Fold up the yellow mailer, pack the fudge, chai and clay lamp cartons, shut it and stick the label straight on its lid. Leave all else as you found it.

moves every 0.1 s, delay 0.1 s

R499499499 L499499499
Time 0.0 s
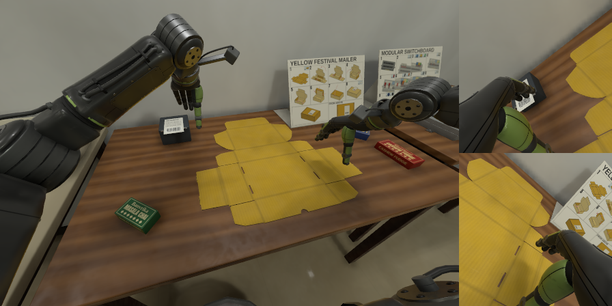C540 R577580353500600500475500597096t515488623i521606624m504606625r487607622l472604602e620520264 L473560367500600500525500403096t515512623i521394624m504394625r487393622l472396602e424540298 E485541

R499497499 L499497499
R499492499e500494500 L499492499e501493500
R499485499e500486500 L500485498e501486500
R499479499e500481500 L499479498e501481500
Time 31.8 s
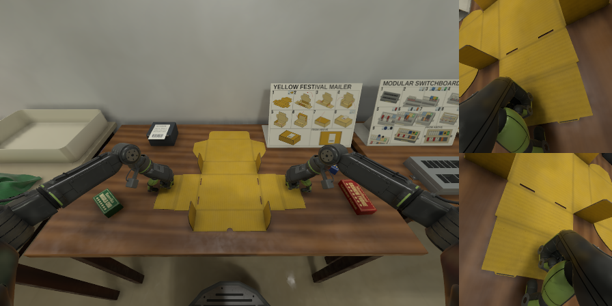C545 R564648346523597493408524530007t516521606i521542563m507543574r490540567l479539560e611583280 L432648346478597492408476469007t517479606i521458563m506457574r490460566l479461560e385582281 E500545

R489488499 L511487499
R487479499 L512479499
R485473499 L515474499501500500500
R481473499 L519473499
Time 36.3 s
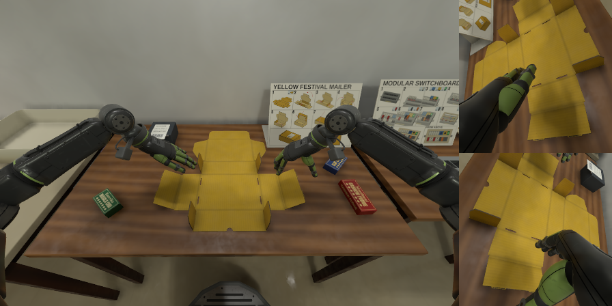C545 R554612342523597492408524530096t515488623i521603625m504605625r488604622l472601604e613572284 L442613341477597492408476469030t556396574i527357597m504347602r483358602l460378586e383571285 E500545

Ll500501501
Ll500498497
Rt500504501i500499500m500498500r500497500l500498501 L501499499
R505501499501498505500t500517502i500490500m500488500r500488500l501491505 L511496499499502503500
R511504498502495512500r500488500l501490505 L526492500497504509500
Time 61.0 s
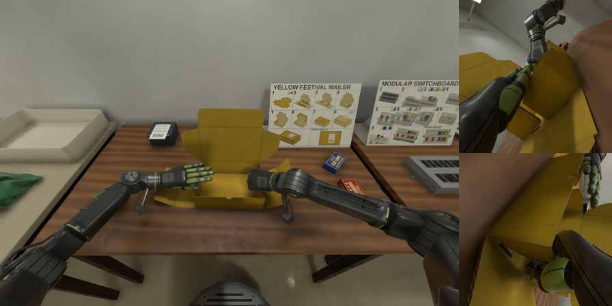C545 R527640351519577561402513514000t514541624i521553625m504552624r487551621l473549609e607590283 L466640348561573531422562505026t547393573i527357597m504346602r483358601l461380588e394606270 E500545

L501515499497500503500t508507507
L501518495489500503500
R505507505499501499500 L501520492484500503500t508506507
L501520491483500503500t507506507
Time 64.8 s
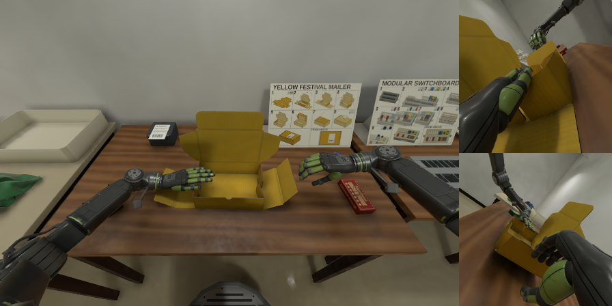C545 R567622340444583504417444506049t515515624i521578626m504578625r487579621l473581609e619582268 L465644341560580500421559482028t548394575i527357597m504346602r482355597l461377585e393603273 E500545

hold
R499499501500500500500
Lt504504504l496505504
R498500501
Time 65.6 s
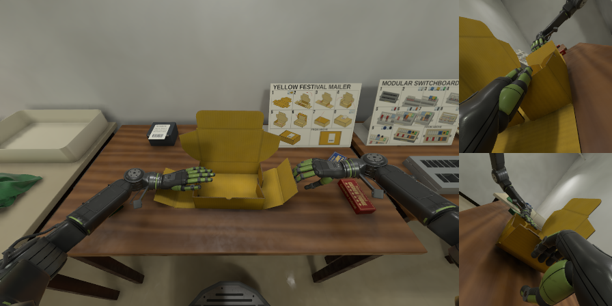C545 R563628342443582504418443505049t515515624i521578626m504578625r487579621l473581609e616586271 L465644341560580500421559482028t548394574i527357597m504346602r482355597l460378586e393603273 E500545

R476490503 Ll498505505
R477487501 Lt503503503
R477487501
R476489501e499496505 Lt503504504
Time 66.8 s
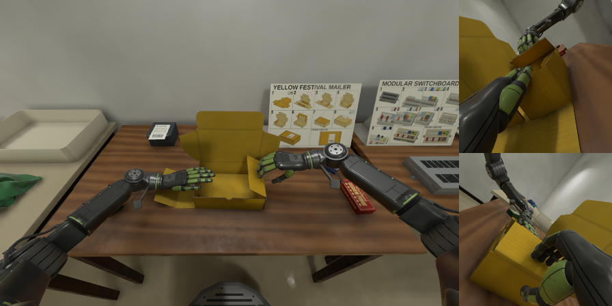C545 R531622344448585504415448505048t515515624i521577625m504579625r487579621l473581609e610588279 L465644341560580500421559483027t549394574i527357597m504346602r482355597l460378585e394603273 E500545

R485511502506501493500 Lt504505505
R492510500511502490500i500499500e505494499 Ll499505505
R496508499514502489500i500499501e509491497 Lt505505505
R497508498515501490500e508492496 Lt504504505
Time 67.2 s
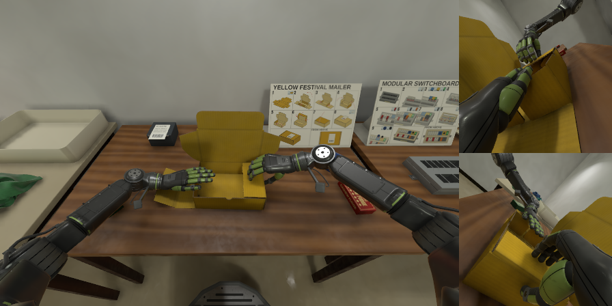C545 R525627345459590515409458501049t515515624i521579625m504579625r487579621l473581609e610586280 L465644341560580500421559482028t549394574i527357597m504346602r482355597l460378586e394603273 E500545

R497507499516501492500 Ll498504504
R498506500517502493500 Ll498503504
R499507499517502494500 Lt504505505
R499507500517502495500t500501500 Lt505505505
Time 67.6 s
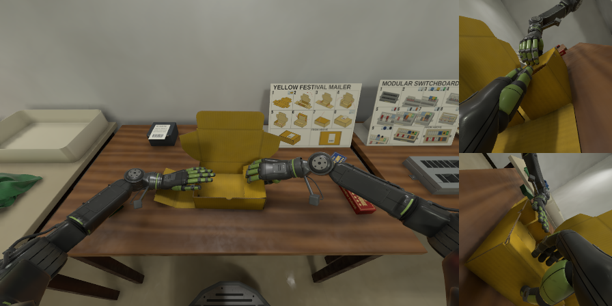C545 R524629345470588538405470494050t515515624i521579626m504579625r487579621l473581609e613585277 L465644341560580500421559482028t550394574i527357597m504346602r482355597l460376584e394603273 E500545

R499508500517502496500i501498500
R499507501517502496500 Lt507506505l498506506
R499505500512502497500
hold
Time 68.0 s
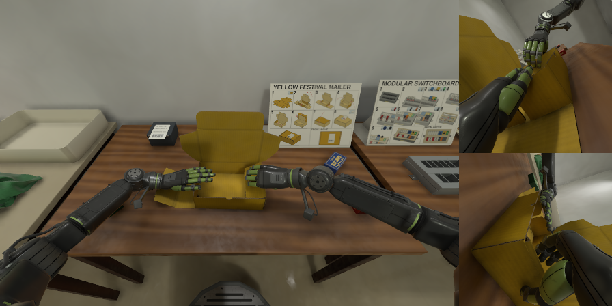C545 R524631345476577559403478490049t515515624i521579626m504579625r487579621l473581609e615586273 L465644341560580500421559482028t550395575i527357597m504346602r482355597l461377585e394603273 E500545

R499502501501500499500 Lt506505504
hold
Lt505504504l497505505
Ri500498499m500498500r500498500l500499500
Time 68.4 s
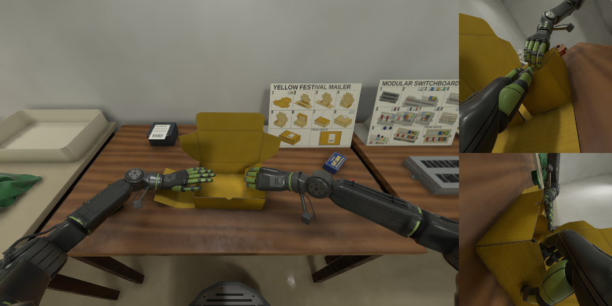C545 R524631345477576562403479490049t515515624i521578626m504579625r487579621l473581609e615586273 L465644341560580500421559482029t550395575i527357597m504346602r482355597l461377585e394603273 E500545

R501501502500500500500i500499500m500495500r500495500l500496500 Lt505504503
R502503503501500500500 Lt502502503
R502504504502500501500m500495500r500495500l500496500
R502505504502499501500i500499500m500495500r500495500l500496500 Lt502502503l496505505
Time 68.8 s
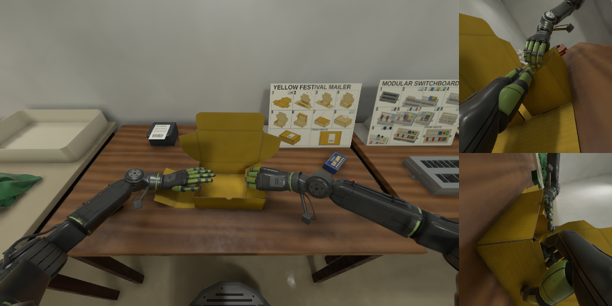C545 R525632346477575562403479490047t515515624i521579626m504574625r487574621l473577609e615586273 L465644341560580500421559482028t550395574i527357597m504346602r482355597l461377585e394603273 E500545

R502505504502499500500i500499500m500495500r500495500l500496500
R502505504502499500500m500495500r500495500l500496500
R502504504502500501500t500501500i500499500m500501500r500498500
R503504504502500501500t500506500i500497500m500499500r500501500
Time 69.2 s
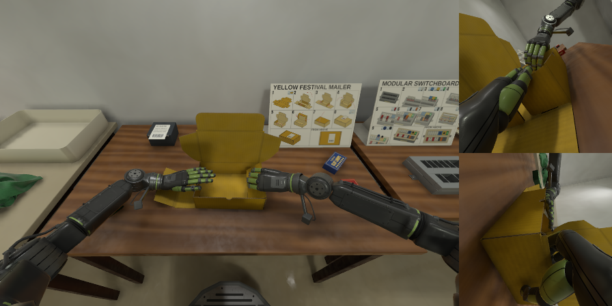C545 R525634347475573564403478487044t515516624i521579626m504570625r487568621l473573609e615587272 L466644341560580500421559483027t549394574i527357597m504346602r482355597l460377585e394603273 E500545

R504505503t501512499i500494499m500498499
R503505503501499500500t501514498i499492499m500496499r500501500
R503505503 Ll498505506
R503504502i500493500m500494500r500496500l500496500
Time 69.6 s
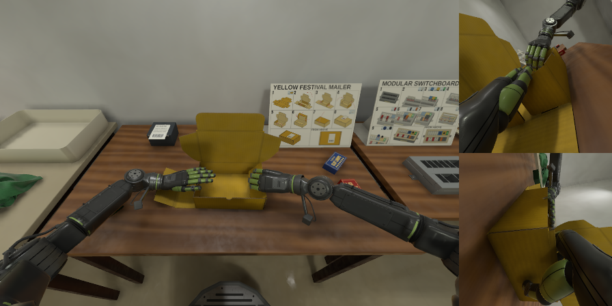C545 R527635348474571566404477486031t515526623i521575625m504569625r487570621l473572609e615589271 L466644341560580500421559483027t549394574i527357597m504346602r482355597l459377585e394603273 E500545

R503505501m500494499
R504506501t501504500 Ll498508508
R504508502t501505499i500495499m500495498 Ll498508509
R504510502
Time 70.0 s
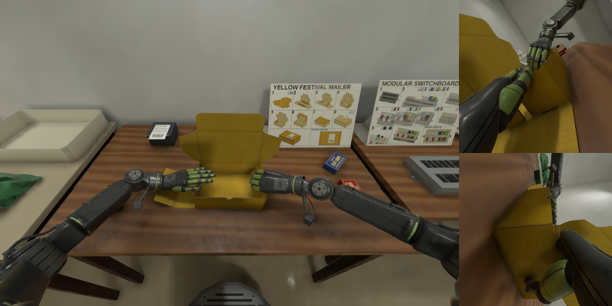C545 R528637348474571566404477486025t515530623i521572625m504567625r487566621l473568609e615590270 L466644341560580501421559483028t549394574i527357597m504346602r482355597l460377585e394603273 E500545

R503513502t501506498i500492498m501491498r500497500l500496500 Ll498506506
R503516502t501506499 Lt503503504l498509508
R503518501500501497500t501507499m501493499
R502518501501503495500m500494499e501494506 Ll498505505
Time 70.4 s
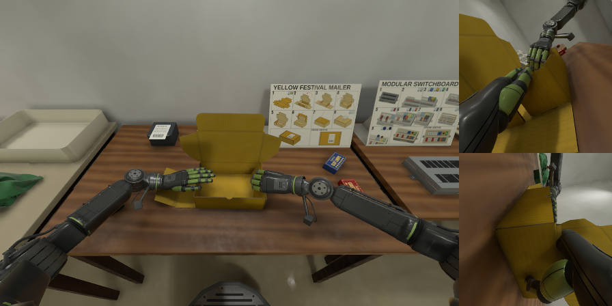C545 R528637349474571565404477487021t514531622i521569624m504565625r487564621l473565609e615589271 L466644342560580501421559483028t549394574i527357597m504346602r482355597l460379587e394603274 E500545

R502519501501504494500 Ll498504504
R501519501501504494500t502506499i499495500m500493499r500498500l500499500 Ll499504504
R501518501502503495500t502506499i499495500l500498500e498501502 Ll499504504
Rt502507498i500495499m500493498 Lt504504504
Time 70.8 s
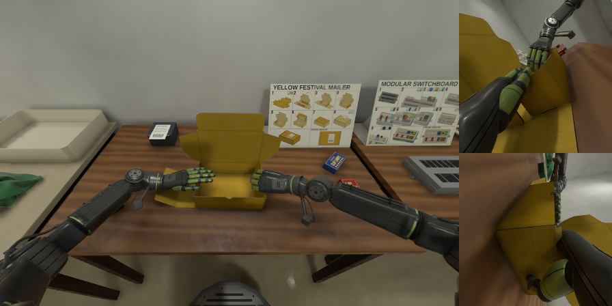C545 R528638349483574566402483493017t514533622i521566624m504563625r487563622l473564609e615585275 L466644342560580500421559483028t549394574i527357597m504346602r482355597l459378586e394603275 E500545

R502517501t502508498i500496499m500494498r500498499l500497500 Lt505504504l499503503
Rm500494498
Ri500497500
Lt506505504
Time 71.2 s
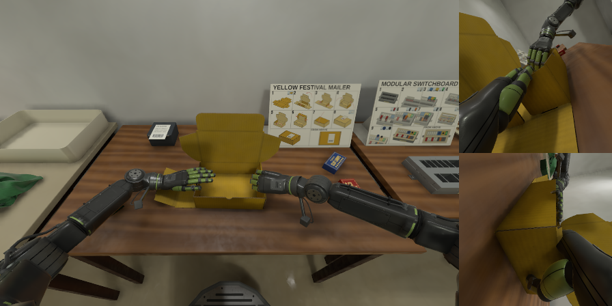C545 R528638349484574565401484494014t514533622i521563624m504561625r487561621l473561609e615585275 L466644342560580500421559482028t551394574i527357597m504346602r482355597l460378586e394603274 E500545

Rt503509498l500499500
Ri500497499m501494499 Lt507506505l499504504
Lt505505505
Rt503517495i500494498m500492498
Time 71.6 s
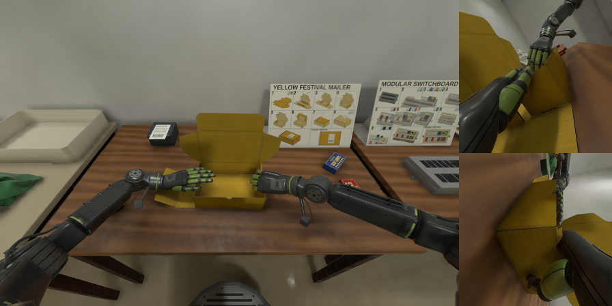C545 R528638349484574566401484494012t514534623i521561624m504560625r487561621l473560609e615585275 L466644342560580500421559482028t551395574i527357597m504346602r482355597l461378586e394603274 E500545

R501515501t505530486i499487495m500489495r501497499 Ll498503504
Rt506536481i499484493m500487494r501496499
Rt507537480i499484493m501487494l500498500 Lt504504505
Rt507536481
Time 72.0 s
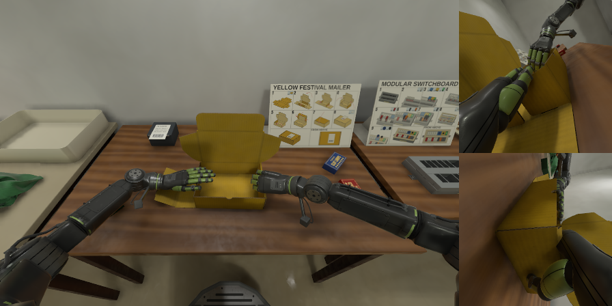C545 R529638349486574565401485495006t513536622i520557623m503557625r488559620l473560609e615586274 L466644342560580500421559482028t551395574i527357597m504346602r482355597l460376584e394603274 E500545

Rl500497499 Lt504504504
Rr500497499l500496499 Lt506505504l498505505
Lt507506504
Lt506505504
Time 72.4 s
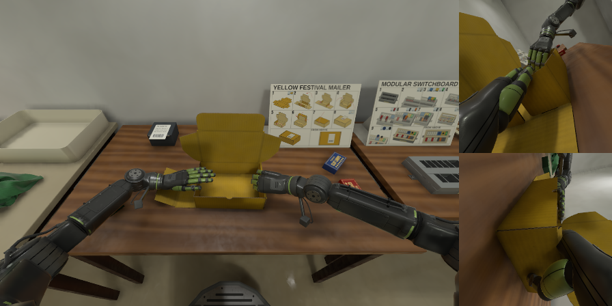C545 R529638349487574565401486496006t513536622i520556622m504557625r488558620l472559609e615586274 L466644342560580500421559482028t551395575i527357597m504346602r482355597l460377585e394603275 E500545

hold
Lt505504504
Lt504504504
hold
Rt506531485i500489496m500490496r500498500l500498499 Lt503503504l497505504
Rt505525489i501493497m500492496r500499500e499508495
Rt505521492i501495498m500493497e497513492 Lt503503504l497504504
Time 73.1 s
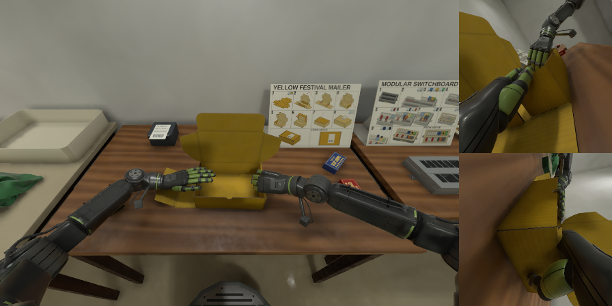C545 R529638349487574565401486496006t513536622i520557623m504557625r488558621l472559609e615587274 L466644342560580500421559482028t550394574i527357597m504346602r482355597l460378586e394603275 E500545

Rt504518493i500496498m501494497e496515490 Ll498505505
R501514501t504516494i500497499r500499500e496516489 Lt504504504l498505505
R501511501503497502500t504515495i500498500m501495498e498512490 Ll498505505
R502504501503495504500t503514496e502502494 Ll498505505
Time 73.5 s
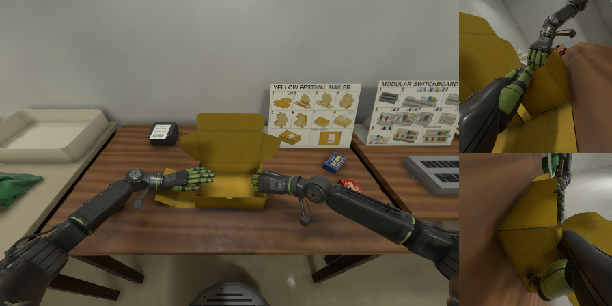C545 R529638349486574565401485495007t513535622i521558623m504557625r488558621l472559609e614592271 L466644342560580500421559482028t550394574i527357597m504346602r482355597l460379586e394603274 E500545

R502501501503494506500l500499500
R502502501504494506500t503514496 Ll499505505
R501506501504495506500t502513496i500497499e500504495 Lt503504505
R501513501l500497499e497508495 Ll499504505
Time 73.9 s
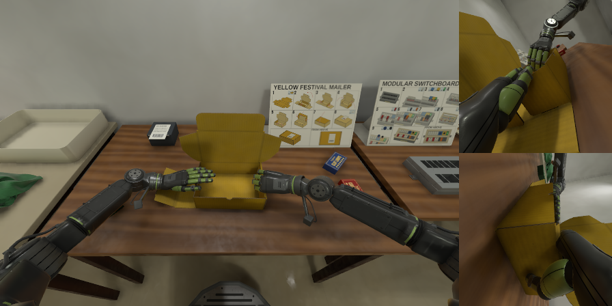C545 R529637348478573565403480489008t515535623i521558624m505558626r488559621l473560610e615591270 L466644341560580500421559482028t550394574i527357597m504346602r482355597l460379586e394603273 E500545

R501517501503498500500i500498499 Lt502503505
R501519501502500497500 Ll499504504
R500520500501502496500t502513496m500495498l500498500 Lt503504504l499503504
R499521500501504496500
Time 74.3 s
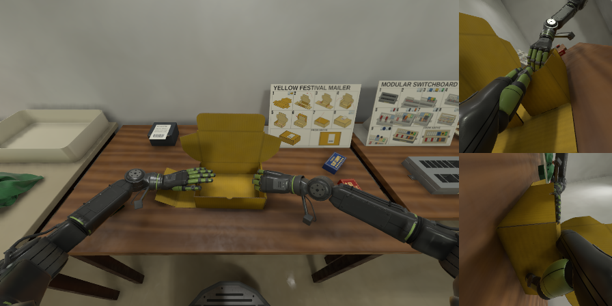C545 R530638349481574565402482492006t514536623i521557623m505557625r488559621l473560609e615589273 L466644342560580500421559482028t550394575i527357597m504346602r482355597l459377585e395603275 E500545

R498520500503503495500 Lt504505504l500503504
R497520500503503495500e495511496 Lt507505504l500504505
R498520501503503496500t503511496i499497499m500493497e495511496 Ll500505506
Lt506504504
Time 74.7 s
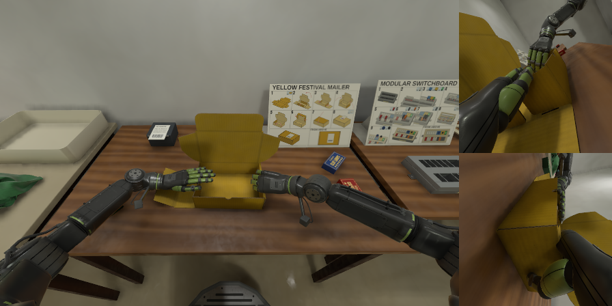C545 R528638349487575565401486496005t513537623i521557623m504557625r488559621l472560610e613590273 L465644342560580500421559482029t551395575i527357597m504346602r482355597l461375583e394603274 E500545

R499520501l500497499 Lt504503503
Rm500495498 Lt503503503l498506506
hold
hold
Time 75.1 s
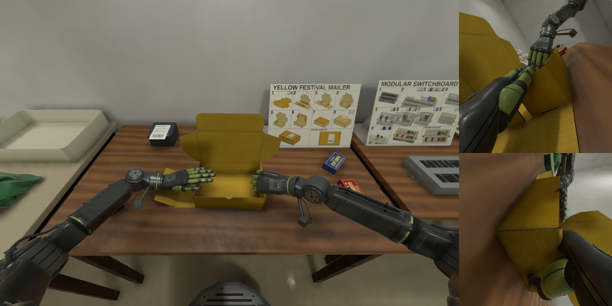C545 R528639349489575566401488497005t513535623i520556623m504555625r488558621l472559609e613591272 L465644342560580500421559482028t550395574i527357597m504346602r482355597l461377585e394603274 E500545

Lt503503503l498505505
hold
R500515500503498501500 Lt503503504
R501509500503495504500 Lt502503504
R502503501503493506500e506490500
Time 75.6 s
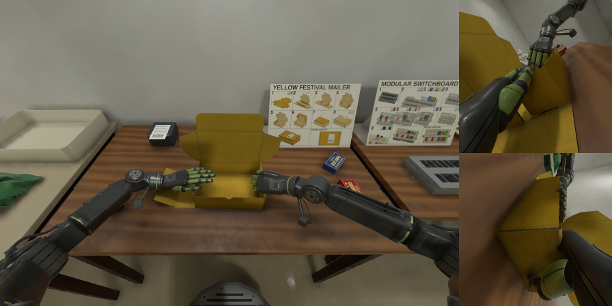C545 R528639348487575565401486496006t513535623i520556623m504555625r488558621l472559609e614589273 L466644342560580500421559482028t550394574i527357597m504346602r482355597l460377585e394603274 E500545

R502502501504493507500
R501504501504494507500
R501510501504496504500t502514496 Lt501502504l498504504
R500516501
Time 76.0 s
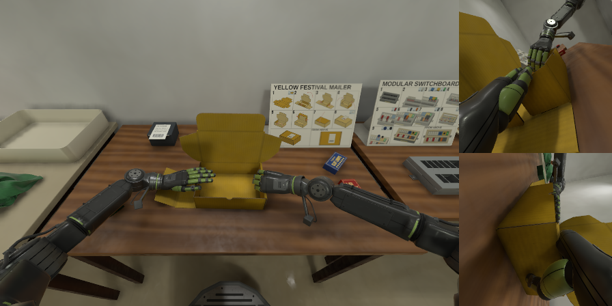C545 R529638348477573564403478489006t515535623i520556623m504555625r488558621l473560609e616587272 L466644341560580500421559482028t549394574i527357597m504346602r482355597l460378585e394603274 E500545

R500519501503499499500t502514496
R499520500502501497500 Lt501503504
R498522499500503496500
R497522499501504496500e497504502 Lt502503504
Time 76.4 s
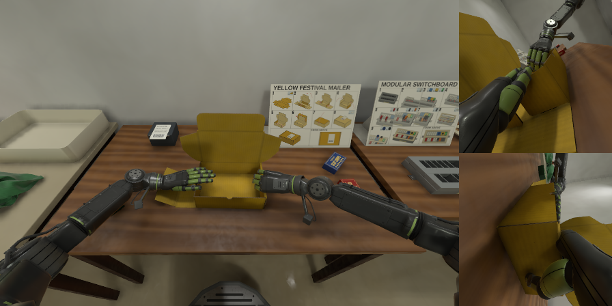C545 R530638350480573566402482490006t516536623i520556623m504556625r488558621l473560609e616586275 L466644342560580500421559482027t549394574i527357597m504346602r482355597l459378585e395603275 E500545

R497521499504503495500e496509499 Ll500504504
R497522500503503495500 Lt502503504
R498527500 Lt503504504
R499532501504502496500 Lt503504505l499504505
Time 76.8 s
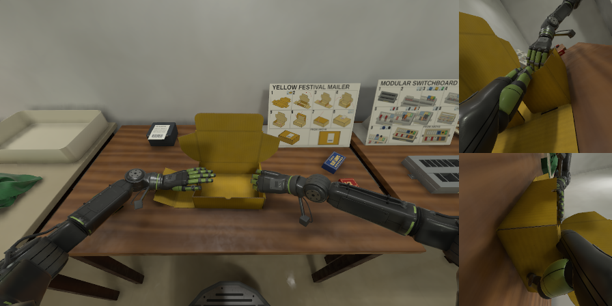C545 R528638349486575565401486496006t513535623i520556623m504555625r488558621l472559609e614586276 L465644342560580500421559482027t550394574i527357597m504346602r482355597l460378586e393603274 E500545

R502532501 Lt503504505
R500501503499500500500 L500501503500500500500l500504505
Ll500504505
Rt505515495i500498500m500494498 L500504501t503503503l500503503
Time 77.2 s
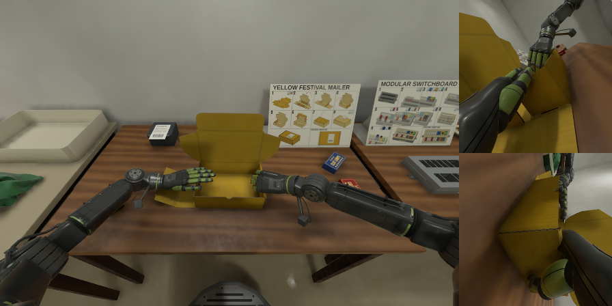C545 R528638348489579561401487498006t512535623i520555623m504555625r488558621l472558609e614585276 L465643342561580501422560483030t551396577i527357597m504346602r482355597l460379588e394603273 E500545

L500505497t502502502l500504504
Rt503515495
Lt502502501l500503502
Ll500502502
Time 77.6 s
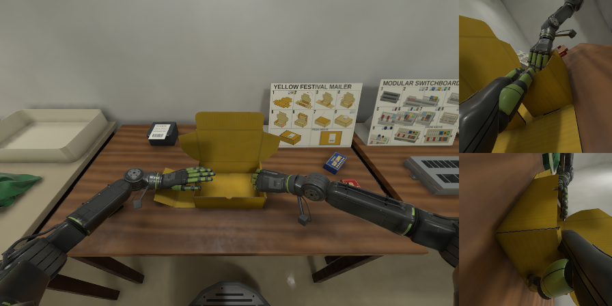C545 R528639348489577563401487498005t513535623i520555623m503555625r488558621l472559609e614585274 L466643341561579501422560483030t552397577i527357597m504346602r482355597l460381589e394603272 E500545

R499502498504499500500 L500507497t503502501l500501500
R499502498507499498500t502515495 L500511497498500502500t503501500l500498498
R499502497507500497500 L500516496497499504500
R499503497505501496500m501494497 L500519496497499505500t502501500l500499499
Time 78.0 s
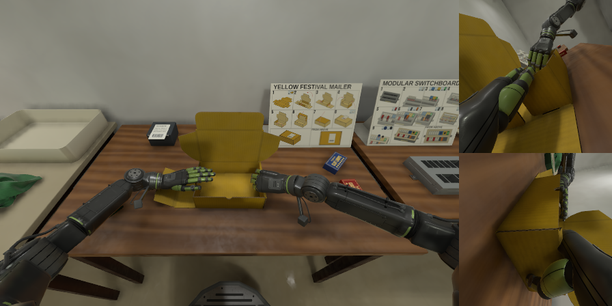C545 R528638349491574566401490497006t514535624i520555623m503555626r488558621l472558609e614587273 L466644341560580500421559481029t552395574i527357597m504346602r482355597l462377585e394603273 E500545

R499505498504502497500t500515495 L499521495497499504500t501501502
R499510499504501498500i500497499m501492497 L499520496t501502503l498502502
R499514499503501498500 Lt500502504l497504505
R500517499t503516495m500493497
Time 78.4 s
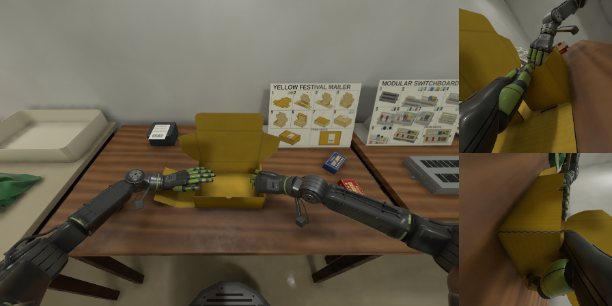C545 R528639349494574567400492500005t513535624i520555623m504555626r488558621l472558609e613590274 L466645342559581500421558480026t551393570i527357597m504346602r482355597l462374581e394604274 E500545

R500519499 Lt500502505l497505507
R500519499503501498500 Lt500503505l497506507
R500520500 Lt500503506
R501520500503500498500 Lt499503506l497508509
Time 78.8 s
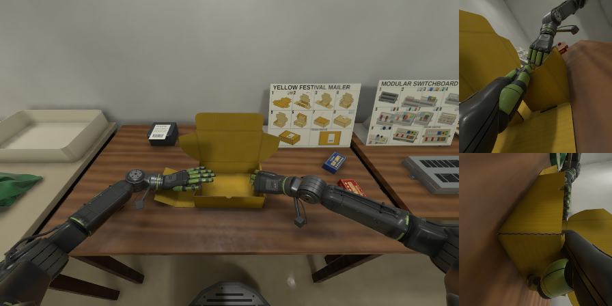C545 R528639350495574567400493501005t512534624i520554623m503554626r488558621l472558609e612591275 L466645342559581501421558481026t549392571i527357597m504346602r482355597l460374581e394604274 E500545

R501519500 Lt498503507
Lt499503507l498507508
Lt499504507l498508509
Lt501505507l499506507
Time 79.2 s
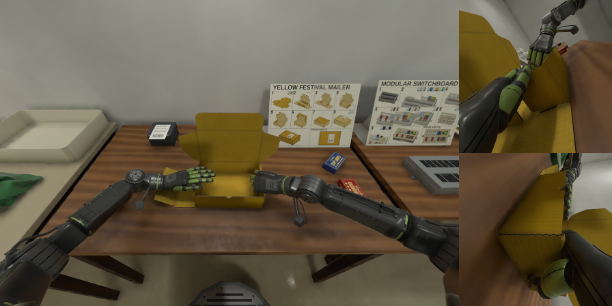C545 R528639350496575567400494501005t512534624i520554623m503554626r488558621l472558609e612590275 L466645342559580501421559481026t550393572i527357597m504346602r482355597l458376583e394604274 E500545

Lt500505507l499507508
Lt503506508l499507508
Lt503506509l499508508
Rt504514496i501500500m501495498 Lt502506508l499508509
R501517500t504513496 Ll500508508
R501517499t504511497i500501501m501496498 Lt501505507
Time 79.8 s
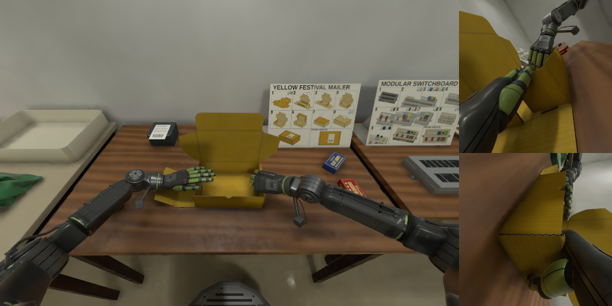C545 R528639350496575566400494501005t512534624i521555623m503554626r488558621l472558609e612590275 L466644343560580501421559481028t549394574i527357597m504346602r482355597l459377585e394604274 E500545

R501520500504500498500 Lt502505507
R501525500504501498500t504510497i500501500r500501500 Lt500504507l499506507
R501533499504501498500i500501500 Ll499505506
R502539500503501497500t504510498
